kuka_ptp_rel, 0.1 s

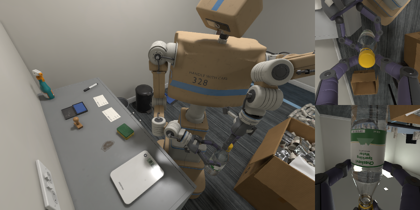R joints 2 -6 -5 102 -67 -21 -79, 367 45 168, 37 91 -18, -93 37 0, 48, tips 0 -33 145, 0 31 145. L joints 122 -2 -109 90 -70 31 135, 368 50 270, 1 -1 -100, -66 75 -1, 24, tips 0 19 145, 0 -21 146. Torso joints 572. Camera 717 -234 740, -75 -3 -66, -11 99 7

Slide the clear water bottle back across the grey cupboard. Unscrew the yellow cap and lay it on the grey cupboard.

R: GRIP(33.4)
L: PTP_REL {A1 0.48, A2 0.08, A3 0.24, A4 -0.06, A5 -0.29, A6 0.50, A7 -0.14}
L: GRIP(8.8)
